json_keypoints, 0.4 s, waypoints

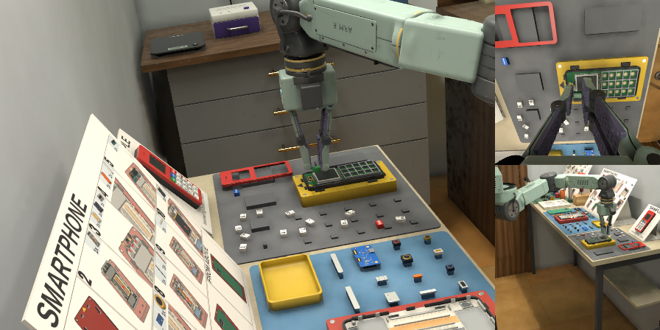R 713 -64 828, 1 0 -100, -100 0 -1, 13. Base. Camera 801 934 1259, 2 -92 -39, -99 4 -14
{"arm": {"points": [711.6, -63.8, 947.8, 729.5, -64.0, 827.9, 696.1, -64.1, 827.6]}, "base": [0.0, 0.0, 0.000]}

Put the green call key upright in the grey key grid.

{"arm": {"points": [680.0, -56.8, 948.0, 689.3, -69.0, 827.9, 669.8, -44.4, 828.0]}, "base": [-0.1, 0.0, 0.000]}
